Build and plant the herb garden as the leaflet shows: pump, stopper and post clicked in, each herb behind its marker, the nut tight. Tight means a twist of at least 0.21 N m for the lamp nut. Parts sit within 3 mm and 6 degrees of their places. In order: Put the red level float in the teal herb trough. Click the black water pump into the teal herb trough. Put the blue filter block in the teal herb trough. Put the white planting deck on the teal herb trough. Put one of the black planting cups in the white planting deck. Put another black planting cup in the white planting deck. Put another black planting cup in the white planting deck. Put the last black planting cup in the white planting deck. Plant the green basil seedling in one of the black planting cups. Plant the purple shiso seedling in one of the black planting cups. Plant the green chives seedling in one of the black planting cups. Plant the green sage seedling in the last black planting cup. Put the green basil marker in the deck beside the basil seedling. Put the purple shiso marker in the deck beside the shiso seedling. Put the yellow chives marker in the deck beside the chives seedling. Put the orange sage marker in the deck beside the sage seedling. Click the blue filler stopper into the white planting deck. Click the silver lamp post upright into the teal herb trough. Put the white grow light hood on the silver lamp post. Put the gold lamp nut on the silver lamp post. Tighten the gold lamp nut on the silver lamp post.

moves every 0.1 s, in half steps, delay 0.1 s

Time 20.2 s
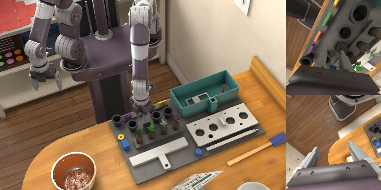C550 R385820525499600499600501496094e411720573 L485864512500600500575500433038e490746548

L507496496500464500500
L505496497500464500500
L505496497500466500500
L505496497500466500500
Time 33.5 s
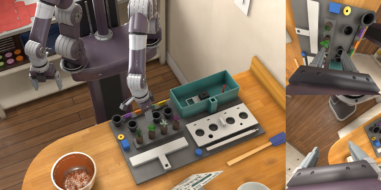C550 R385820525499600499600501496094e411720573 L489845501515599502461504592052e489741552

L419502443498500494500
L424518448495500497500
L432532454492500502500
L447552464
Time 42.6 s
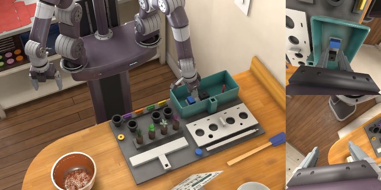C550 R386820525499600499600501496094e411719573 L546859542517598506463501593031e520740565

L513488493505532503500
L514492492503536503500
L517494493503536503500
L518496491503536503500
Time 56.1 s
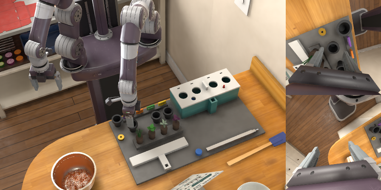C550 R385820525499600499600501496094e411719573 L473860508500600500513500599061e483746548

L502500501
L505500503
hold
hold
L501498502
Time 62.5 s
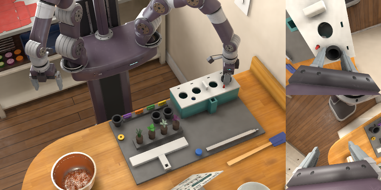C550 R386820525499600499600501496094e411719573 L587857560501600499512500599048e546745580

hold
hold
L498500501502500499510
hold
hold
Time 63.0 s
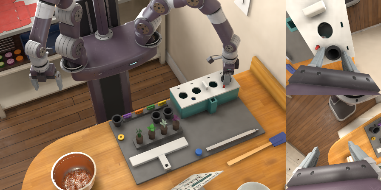C550 R386820525499600499600501496094e411719573 L586857561501600500512500599058e546745580

hold
L494482500
L486458495
L465444484
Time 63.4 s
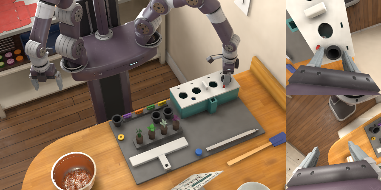C550 R386820525499600499600501496094e411719573 L586855560502600500512500599058e545744580

L439446471
L415462460500500500503
L403482453
L398498450
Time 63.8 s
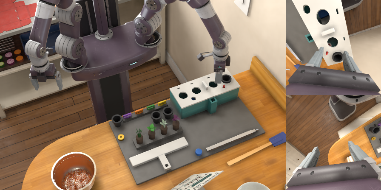C550 R386820525499600499600501496094e411719573 L572845553503600500512500599061e534736580

L398510450
L398516452e463492468
Re500500500 L398518452
L400518452
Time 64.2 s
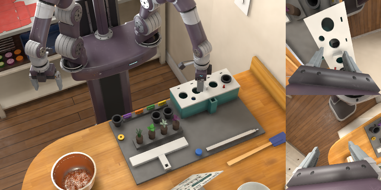C550 R386820525499600499600501496094e410719573 L550847543503600501512499599061e523733574

L398520452e459506463
L398518452e463506460
L398520452499502504500e461510461
L400520452e457516462
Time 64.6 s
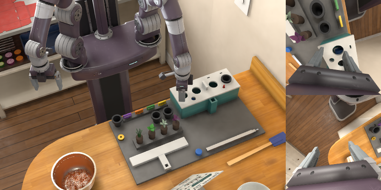C550 R386820525499600499600501496094e410719572 L529851533503600501512499599061e514734566

L400522452e454518460
L405522455e455520462
L415522460e458520466
L434520470e468520471
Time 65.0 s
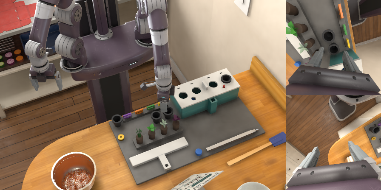C550 R386820525499600499600501496094e410719573 L509856523502600501513499599061e504737558

L458520482e479518476
L479516491e492514484
Le498508492
L500502500
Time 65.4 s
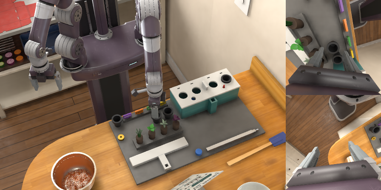C550 R385820525499600499600501496094e410719573 L501860519502600501513499599061e498741552

hold
hold
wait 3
L501498504
hold
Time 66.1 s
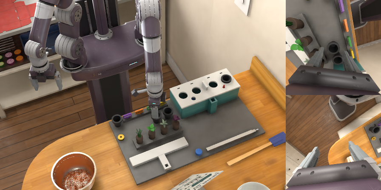C550 R385820525499600499600501496094e410719573 L501860519501600500513499599061e499741552

hold
hold
L502522499
L502542499498498501500
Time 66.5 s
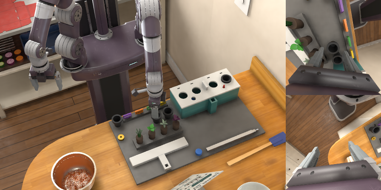C550 R385820525499600499600501496094e410719573 L501860519501600500513500599061e499741552

L502544499
L501532502
L501520502
L501508502
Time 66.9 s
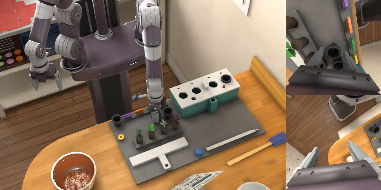C550 R386820524499600499600501496094e410719573 L501869519501600500512500599061e499747547

L501502502
hold
hold
L501498502501500502460
L501498502501500502460
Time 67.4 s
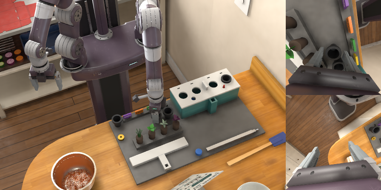C550 R385820525499600499600501496094e410719573 L501870519501600500512500599061e499748547

L501498502500500500460
L501498502500500500490
L499494502500500500490
L501470502500500500490
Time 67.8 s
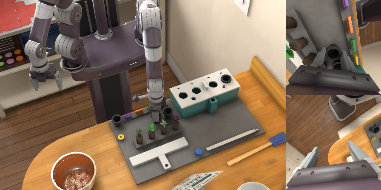C550 R386820525499600499600501496094e410719573 L501870519500600500512500599048e500748547

L502442501
L515420509
L530408519
L551414530
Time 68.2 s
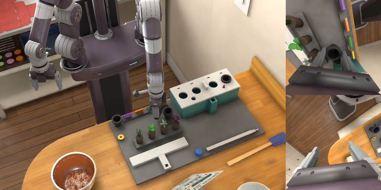C550 R385820524499600499600501496094e410719573 L502859519500600499512501599048e500740553

L568430538
L582446543
L591458546
L594470550501500498500
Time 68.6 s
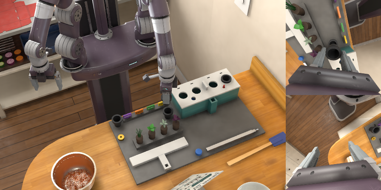C550 R385820525499600499600501496094e410719573 L516844526499600499512501599048e505730567

L594478552
L596482551
L596484551
L596486551
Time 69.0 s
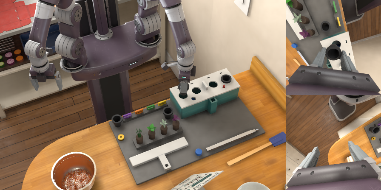C550 R386820525499600499600501496094e410719573 L536838536499600499512501599048e513728576

L596490551
L594496550
L589502547
L579512541
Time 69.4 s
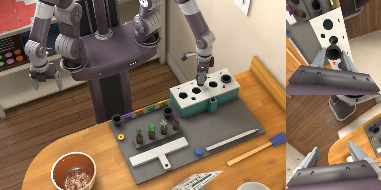C550 R386820525499600499600501496094e410719573 L556836547499600499512501599048e521729580

L565524535
L541534522
L517538510
L503526503
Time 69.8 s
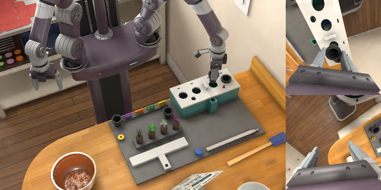C550 R386820525499600499600501496094e410719573 L570841554500600499512501599048e530733581

hold
hold
hold
hold
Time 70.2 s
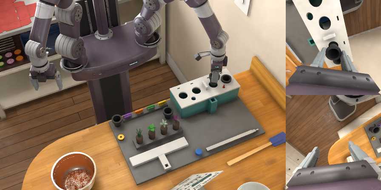C550 R386820525499600499600501496094e410719573 L571844554501600500512500599048e532734580

hold
L498518501
L498538499
L499550498
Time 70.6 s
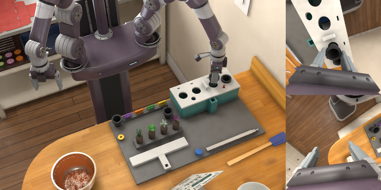C550 R386820525499600499600501496094e410719573 L570847554500600500512500599048e533735579

L500548500
L501534502
L499518502
L498506501
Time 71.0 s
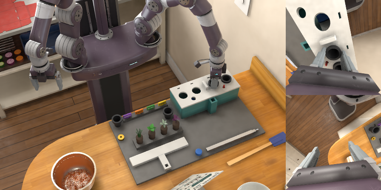C550 R386820525499600499600501496094e410719573 L571856554500600500512500599048e538740576

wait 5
L498498501
hold
hold
L498500501499500498510
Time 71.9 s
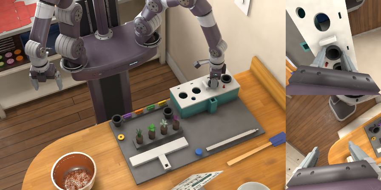C550 R386820525499600499600501496094e410719573 L570857554501600500512500599048e538741576

hold
hold
hold
L498492501
L496470499
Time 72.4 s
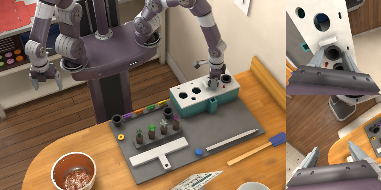C550 R386820525499600499600501496094e410719573 L570857554501600500512500599058e538741576

L491446496500500500503
L475442490
L458454480
L437478467
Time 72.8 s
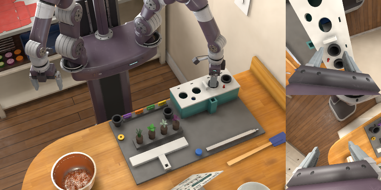C550 R386820525499600499600501496094e410719573 L568848552502600499512500599061e532735578

L420502457
L409514452
L404518451
L404516451
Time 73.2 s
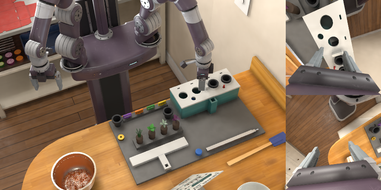C550 R386820525499600499600501496094e410719573 L552847544502600500512500599061e523733574

L404516451
L402518451499502502500
L404520451
L409522454
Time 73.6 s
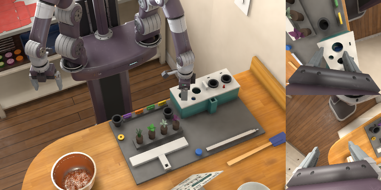C550 R386820525499600499600501496094e410719573 L532851533502600500512499599061e514734567

L421526459
L446536475
L472540489
L491526496
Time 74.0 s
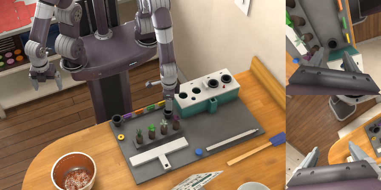C550 R385820525499600499600501497094e411719573 L516857525502600500513499599061e507738558

hold
hold
hold
L501522502
